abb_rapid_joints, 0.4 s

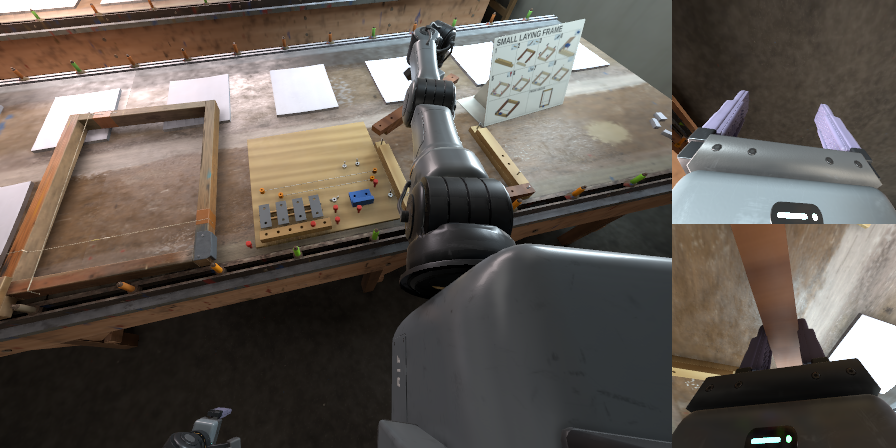R joints -5 73 96 19 39 -90 0, -27 -929 916, 2 -4 -100, 75 -66 4, 38. L joints 9 -2 -15 77 -7 -86 22, 463 128 618, 0 0 -100, 0 100 0, 94. Torso joints 373. Base. Head -83 60. Camera 168 -66 1489, 6 -49 -87, -99 -12 0
T_ROB_R: MoveAbsJ [-4.9,72.6,96.3,19.3,39.3,-89.8,0.1], vmax, fine, tool0;
T_ROB_R: g_MoveTo 37.8;
T_ROB_L: MoveAbsJ [8.6,-1.8,-14.7,76.8,-6.7,-85.5,21.5], vmax, fine, tool0;
T_ROB_L: g_MoveTo 94.0;
Set_torso [373.1];
Set_base [0.0,0.0,0.0];
Set_head [-83.1,60.2];

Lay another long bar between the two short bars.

T_ROB_R: MoveAbsJ [-17.0,69.4,107.5,20.3,47.9,-90.6,10.2], vmax, fine, tool0;
T_ROB_R: g_MoveTo 24.8;
T_ROB_L: MoveAbsJ [8.6,-1.7,-14.8,76.8,-6.7,-85.5,21.6], vmax, fine, tool0;
